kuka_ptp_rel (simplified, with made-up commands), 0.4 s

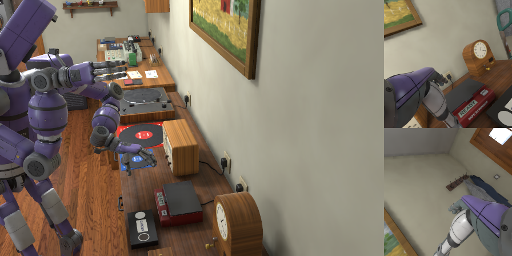R joints 70 -15 -20 122 -3 -76 83, 512 68 698, 53 85 -1, 81 -50 29, 96, tips 15 -12 123, 21 106 124, 4 106 125, -13 107 122. L joints 26 64 -55 132 -25 -80 106, 398 270 176, 44 7 -90, -79 -45 -42, 96, tips 15 12 123, 21 -105 125, 4 -106 125, -13 -107 122. Torso joints 487. Camera 1255 -705 1024, -47 76 -46, 85 52 -1

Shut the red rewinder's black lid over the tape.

END
